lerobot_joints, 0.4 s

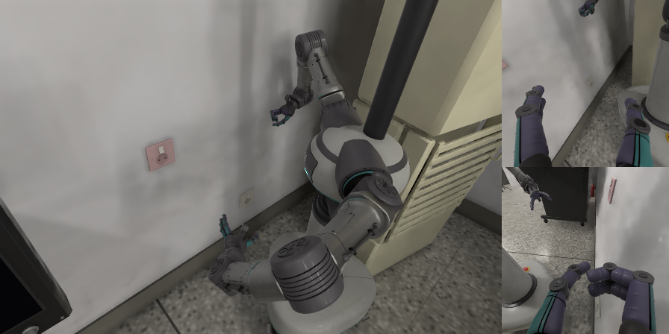R joints 153 38 -68 121 58 -85 -91, 193 -325 692, 60 69 -39, 78 -61 12, 0, tips 0 0 96, 8 7 72, -8 7 72. L joints 109 53 28 105 22 -51 -74, 285 116 626, -7 -96 -27, -91 17 -39, 83, tips 0 50 96, 8 -49 97, -8 -49 97. Torso joints 29. Camera 261 607 1212, 1 -79 -62, -100 -5 5
{"right_j1.pos": 153.2, "right_j2.pos": 38.1, "right_j3.pos": -68.2, "right_j4.pos": 120.6, "right_j5.pos": 58.4, "right_j6.pos": -85.3, "right_j7.pos": -91.0, "right_grip.pos": 0, "right_thumb_x.pos": 0.0, "right_thumb_y.pos": 0.0, "right_thumb_z.pos": 96.4, "right_index_x.pos": 7.6, "right_index_y.pos": 7.2, "right_index_z.pos": 71.5, "right_middle_x.pos": -7.6, "right_middle_y.pos": 7.1, "right_middle_z.pos": 71.5, "left_j1.pos": 108.6, "left_j2.pos": 52.7, "left_j3.pos": 27.7, "left_j4.pos": 104.5, "left_j5.pos": 22.5, "left_j6.pos": -51.1, "left_j7.pos": -73.9, "left_grip.pos": 100, "left_thumb_x.pos": 0.0, "left_thumb_y.pos": 50.0, "left_thumb_z.pos": 96.0, "left_index_x.pos": 7.6, "left_index_y.pos": -49.4, "left_index_z.pos": 96.7, "left_middle_x.pos": -7.6, "left_middle_y.pos": -49.4, "left_middle_z.pos": 96.7, "t1.pos": 29.1}

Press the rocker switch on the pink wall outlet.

{"right_j1.pos": 150.9, "right_j2.pos": 22.5, "right_j3.pos": -47.4, "right_j4.pos": 135.2, "right_j5.pos": 80.6, "right_j6.pos": -68.8, "right_j7.pos": -80.9, "right_grip.pos": 0, "right_thumb_x.pos": 0.0, "right_thumb_y.pos": 0.1, "right_thumb_z.pos": 96.5, "right_index_x.pos": 7.6, "right_index_y.pos": 7.2, "right_index_z.pos": 71.6, "right_middle_x.pos": -7.6, "right_middle_y.pos": 7.2, "right_middle_z.pos": 71.6, "left_j1.pos": 108.8, "left_j2.pos": 52.7, "left_j3.pos": 27.7, "left_j4.pos": 104.6, "left_j5.pos": 22.4, "left_j6.pos": -51.1, "left_j7.pos": -73.8, "left_grip.pos": 100, "left_thumb_x.pos": 0.0, "left_thumb_y.pos": 50.0, "left_thumb_z.pos": 96.0, "left_index_x.pos": 7.6, "left_index_y.pos": -49.4, "left_index_z.pos": 96.7, "left_middle_x.pos": -7.6, "left_middle_y.pos": -49.4, "left_middle_z.pos": 96.7, "t1.pos": 28.2}
